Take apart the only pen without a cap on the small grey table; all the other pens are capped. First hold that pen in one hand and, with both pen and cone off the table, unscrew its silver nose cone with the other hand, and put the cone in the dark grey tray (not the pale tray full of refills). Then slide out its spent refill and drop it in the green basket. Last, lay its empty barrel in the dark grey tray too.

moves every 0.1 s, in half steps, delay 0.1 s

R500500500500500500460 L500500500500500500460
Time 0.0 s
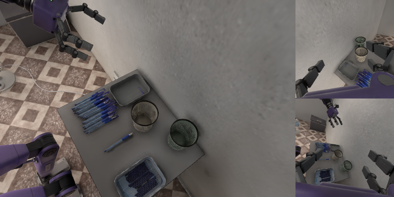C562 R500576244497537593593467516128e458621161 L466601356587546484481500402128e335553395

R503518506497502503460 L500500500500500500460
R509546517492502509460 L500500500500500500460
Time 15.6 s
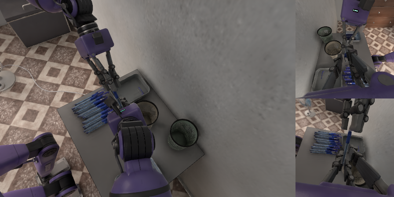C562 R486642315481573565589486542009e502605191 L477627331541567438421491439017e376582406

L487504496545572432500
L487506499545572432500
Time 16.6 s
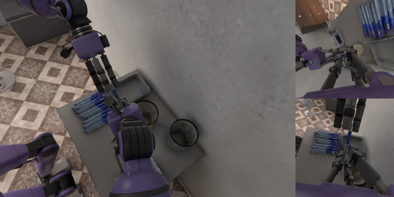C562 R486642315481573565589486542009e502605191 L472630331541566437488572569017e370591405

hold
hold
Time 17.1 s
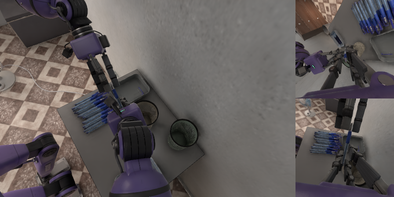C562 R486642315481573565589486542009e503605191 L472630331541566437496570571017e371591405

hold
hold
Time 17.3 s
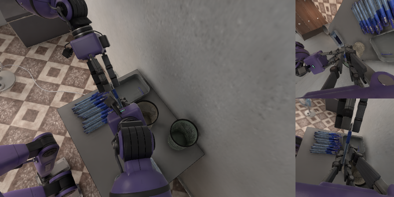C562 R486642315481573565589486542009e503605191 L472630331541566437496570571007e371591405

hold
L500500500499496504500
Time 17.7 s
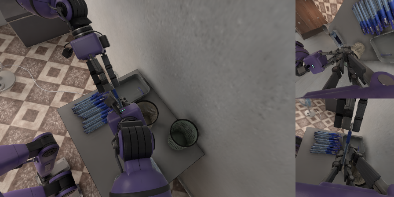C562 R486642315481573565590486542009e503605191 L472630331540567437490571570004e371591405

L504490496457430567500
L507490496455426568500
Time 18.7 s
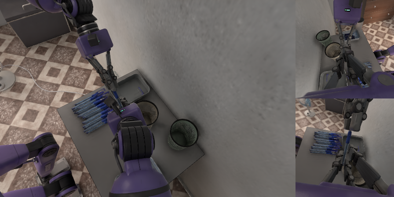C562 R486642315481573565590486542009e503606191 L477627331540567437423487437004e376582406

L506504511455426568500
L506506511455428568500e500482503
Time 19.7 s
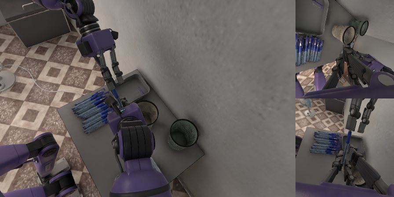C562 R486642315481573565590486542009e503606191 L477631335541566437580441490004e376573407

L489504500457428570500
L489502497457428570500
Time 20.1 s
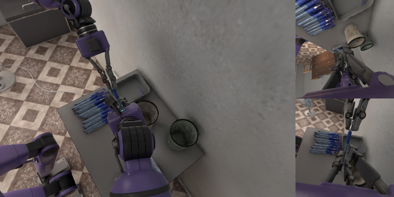C562 R486642315481573565590486542009e503606191 L474632334541566437586495551004e375569407

L491496494462436561500
L494496494467446551500
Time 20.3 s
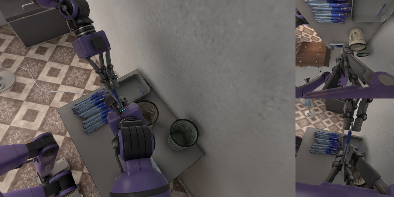C562 R486642315480573565589486543009e503606191 L473631333541566438567524570004e375566407

L497498497479468530500
L497498500493490510500
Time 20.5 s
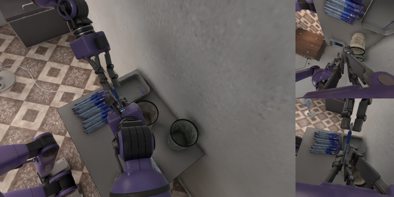C562 R486642315481573565590486542009e503606191 L473631333541566437548542577004e375564407

hold
hold
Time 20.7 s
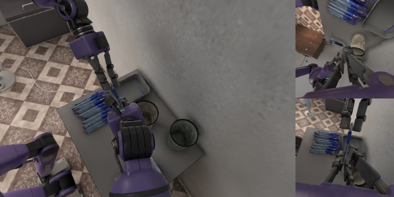C562 R486642315481573565590486542009e503606191 L473631333541566437546544577004e375564407

L501500501500500500511
hold
hold
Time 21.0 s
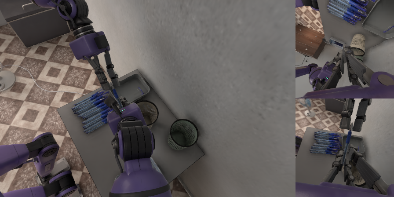C562 R486642315481573565590486542009e503606191 L473631333541566437546545577004e376564407

hold
L499500499503504497500
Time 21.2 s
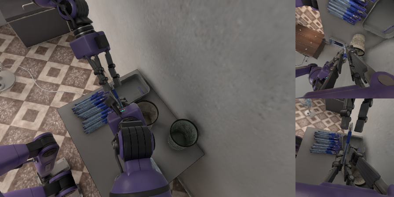C562 R486642315481573565589486542009e502605191 L473631333541566437546544577017e375564407

L501502501518528473500
L506504506535556447500
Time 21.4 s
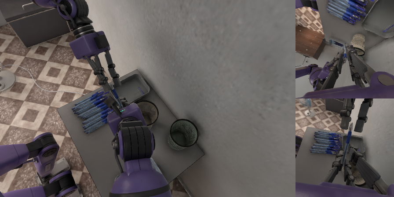C562 R486642315481573565589486542009e503605191 L473631333541567437550541576017e375564407

L509504508543570436500
L510502507545572432500
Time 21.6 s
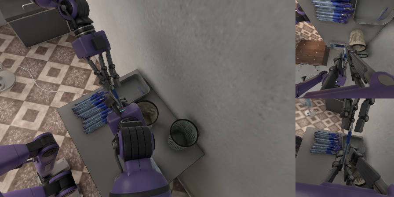C562 R486642315481573565589486542009e503605191 L474631334541567438574516565017e375566407

L511498506545574432500
L510496504545574432500
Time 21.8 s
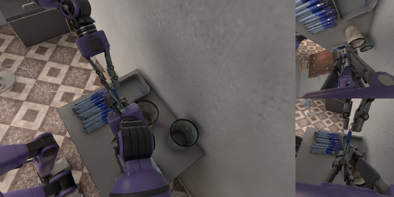C562 R486642315481573565589486542009e503605191 L475632334541567437589485542017e375569407

L511496503545572432500e503516500
L511494500545572432500e506512500
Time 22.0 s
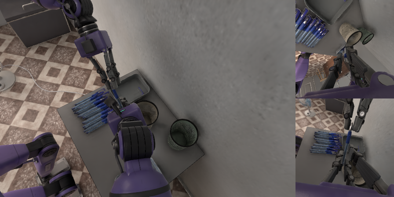C562 R486642315481573565589486542009e503605191 L476631335540567437589457511017e376571407

L511492497545572432500
L508492497545572432500
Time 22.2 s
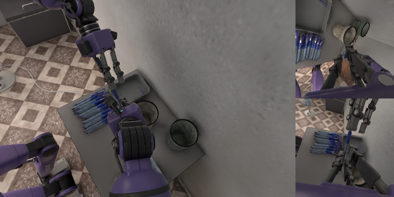C562 R486642315481573565589486542009e502605191 L477630335540567437574436479017e376573407

L506492494545572432500
L504490493545572432500
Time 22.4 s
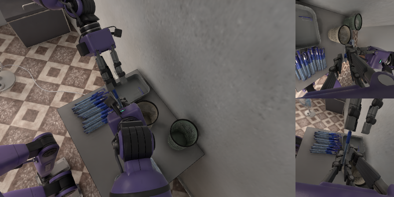C562 R486642315481573565589486542009e502605191 L478629334541567438546426451017e377575407

L501490490545574432500
L500492492545574432500e500510500
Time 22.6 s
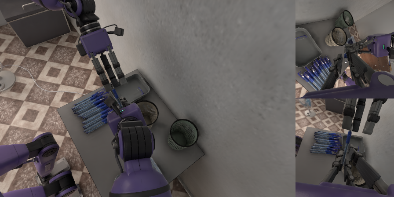C562 R486642315481573565589486542009e502605191 L478628333541567438510429430017e377577407

L497494492545572432500
L496494490545572432500
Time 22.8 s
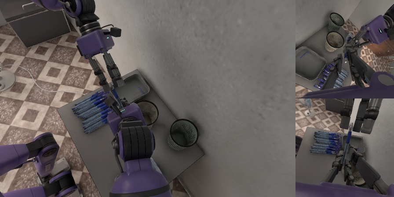C562 R486642315481573565589486542009e502605191 L478627333541567437472444422017e377578407

L493496490543572433500
L491498492543572433500
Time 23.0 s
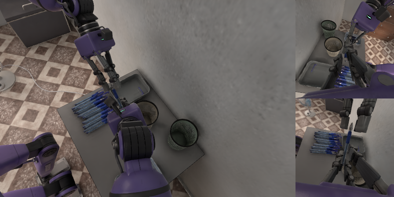C562 R486642315481573565589486542009e502605191 L478627331541567438439469427017e377580407

L490500493545572432500
L489502492545572432500e494512497
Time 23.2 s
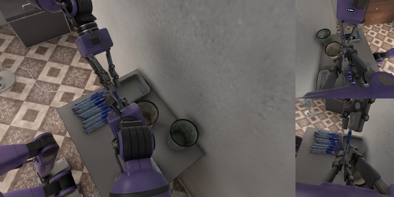C562 R486642315481573565589486542009e502605191 L477627331541566437417498444017e376582406

L489504494545574432500e490510499
L489504497545574432500
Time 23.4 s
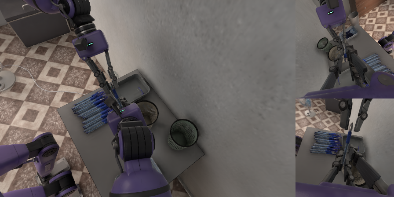C562 R486642315481573565589486542009e502605191 L475627330541566437409529471017e375583406

L489506500545572432500
L490508502545572432500
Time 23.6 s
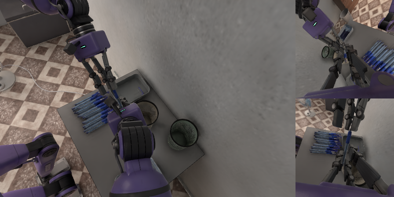C562 R486642315481573565589486542009e502605191 L474627330541566437416554503017e374585406

L493508504546572433500
L494510506545572435500e493512499
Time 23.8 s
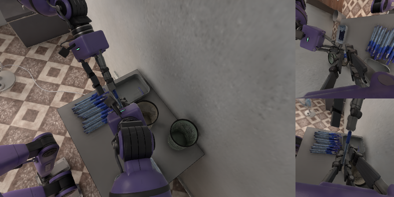C562 R486642315481573565589486542009e502605191 L473628330541566437438570534017e372587406

L494508506539564440500
L497506506532554450500
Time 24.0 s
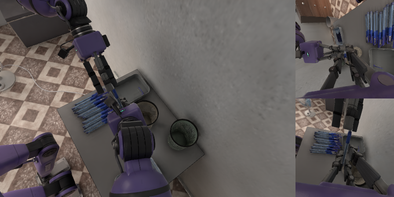C562 R486642315481573565589486542009e502605191 L472629331541567437468574559017e371589405

L500504503520532469500
L501502501507512490500
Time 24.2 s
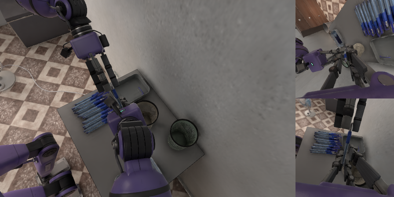C562 R486642315481573565589486542009e503605191 L472630331541566437492571570017e370590405

L500500500501502499500
hold
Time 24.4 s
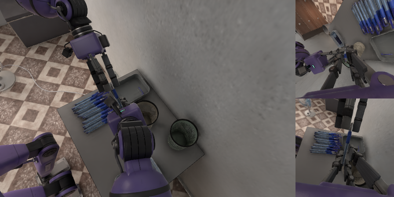C562 R486642315481573565589486542009e503605191 L472630331540566437496570571017e370591405

L500500500500500500489
hold
L500500500
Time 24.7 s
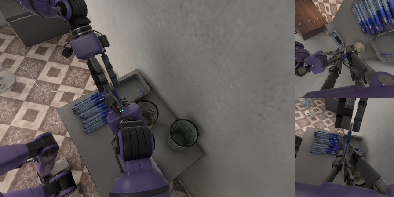C562 R486642315481573565589486542009e503605191 L472630331541566437496570571017e370591405

hold
hold
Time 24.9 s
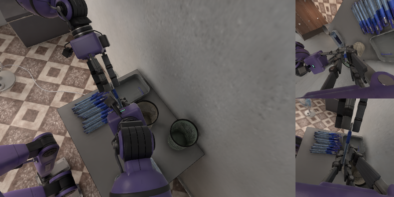C562 R486642315481573565589486542009e503605191 L472630331541566437496570571016e370591405

hold
L500500500499496504500
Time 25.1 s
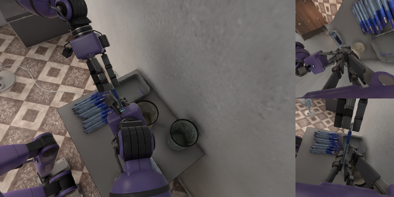C562 R486642315481573565590486542009e503605191 L472630331541566437496570571004e370591405

L500496497483472526500
L503492494465444553500
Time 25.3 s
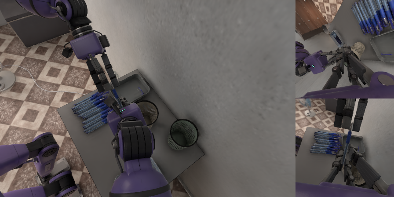C562 R486642315481573565590486542009e503606191 L472630331541567437494570571004e371591405

L506490494457430567500
L507490496455426568500e510476504
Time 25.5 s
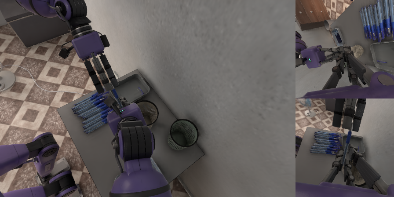C562 R486642315481573565589486542009e503606191 L472629330541567437467575558004e371589405

L508492497455426568500e510476504
L508492500454428567500e511480503
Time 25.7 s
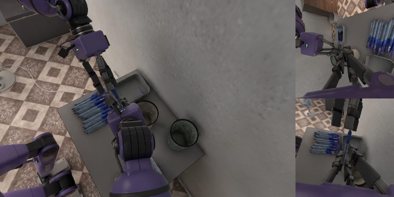C562 R486642315481573565590486542009e502605191 L473628330541567438435569532004e372587406

L510494501454428567500
L513494504455426568500
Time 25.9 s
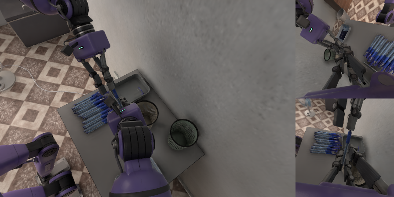C562 R486642315481573565590486542009e502606191 L474627330540567437415552500004e374585406

L511496506455426568500
L510500507457428567500
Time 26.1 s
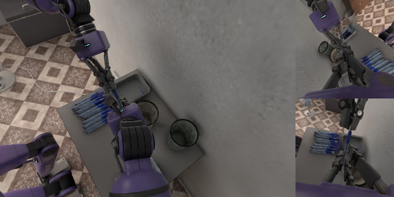C562 R486642315481573565590486542009e503606191 L475627330540567437409526469004e375583406

L509502508457428567500
L509502511455426568500
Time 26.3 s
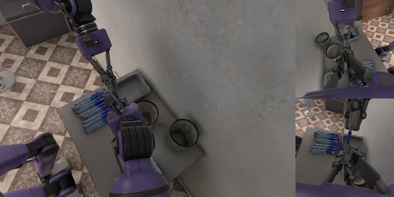C562 R486642315481574565590486542009e503606191 L477627330540567437418496443004e376582406

L506504511455426568500e500478503
L503506511457426567500
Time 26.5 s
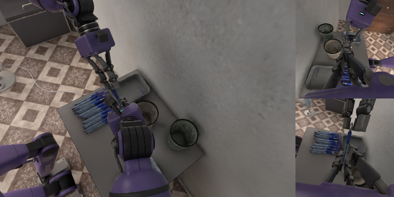C562 R486642315481574565590486542009e503606191 L478627331540566437442465426004e377581406

L503506511457426567500
L500508511455428568500
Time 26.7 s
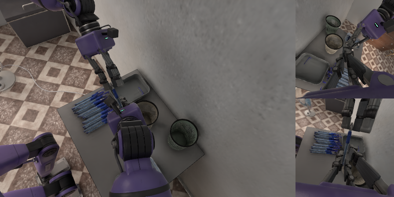C562 R486642315481574565589486542009e503606191 L478628333541566437475442423004e377579407

L497508509455428568500
L494510509457428570500
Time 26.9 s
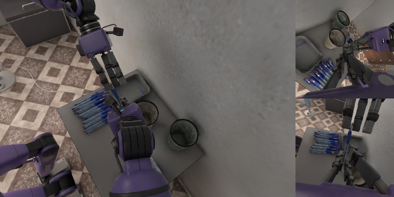C562 R486642315481574565590486542009e503606191 L478628334541566437513427433004e377577407

L493508507458428568500e499472501
L490508504458428568500
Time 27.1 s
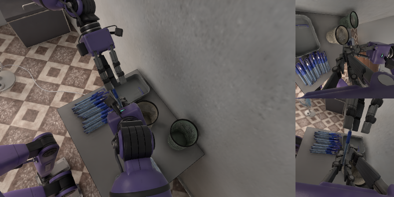C562 R486642315481573565589486543009e503606191 L478629334541566437549426454004e376576407

L489506503455426568500
L489506500455428568500
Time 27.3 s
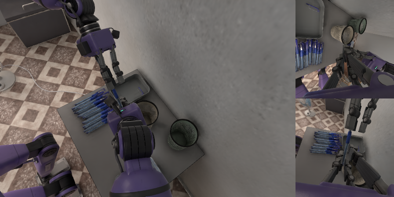C562 R486642315481573565589486543009e503606191 L477630335541566437575437482004e376573407

L487504499457428570500
L489502497457428570500
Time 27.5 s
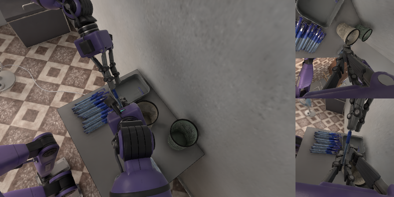C562 R486642315481573565589486543009e503606191 L476631335541566437590458515004e375571407

L487500496455428568500
L487498496457430567500
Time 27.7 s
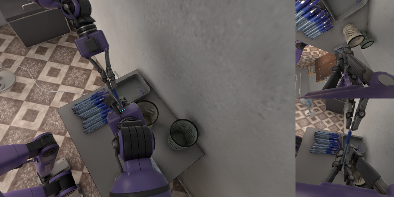C562 R486642315480573565589486543009e503606191 L475631335541566437589487545004e375569407

L490494496461436560500
L491492497467446551500
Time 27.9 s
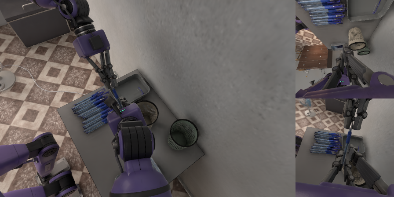C562 R486642315481573565589486543009e503606191 L473631334541566437573518566004e374567407

L494494497480468531500
hold
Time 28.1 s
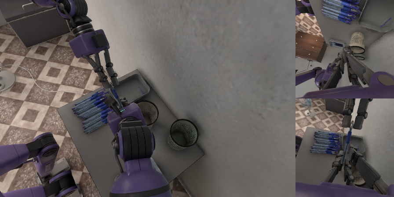C562 R486642315481573565589486542009e503605191 L472630334541566438552539576004e374565407

L500500500499500501500
hold
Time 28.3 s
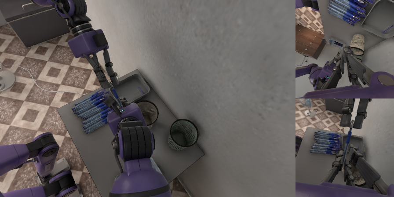C562 R486642315481573565589486542009e503605191 L472630334541567438546544577004e374564407

hold
L497494506
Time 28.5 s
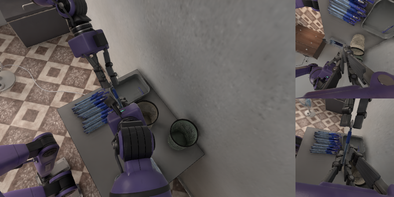C562 R486642315481573565589486542009e503605191 L472630334541567437546544577004e374564407

L494488511
L487480519
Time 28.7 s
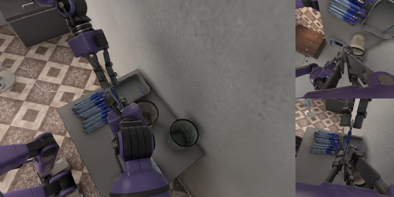C562 R486642315481573565589486542009e503605191 L472630334541567437546544577004e373564407

R501500499500504503500 L485476524503502497500
R511496491500520514500 L490486524517514486500
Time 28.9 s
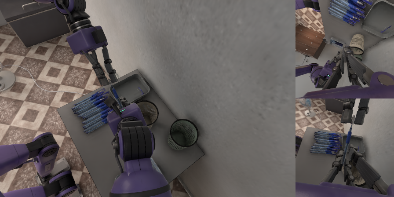C562 R486642315481573565589486542009e503605191 L470628336541567437546544577004e371563407

R521490484502538527500 L500502520534528474500e500486500
R527488479505546535500 L514522520551542466500e520492503
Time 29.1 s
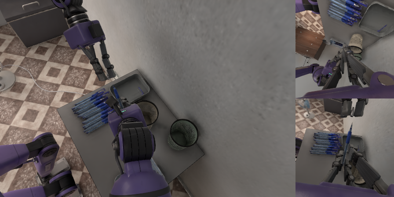C562 R487641314482573566593490536009e502605189 L469626339541568439552538577004e368561406

R528490477507548538500 L526538522559550460500
R527494479507548541500 L534552522563554461500
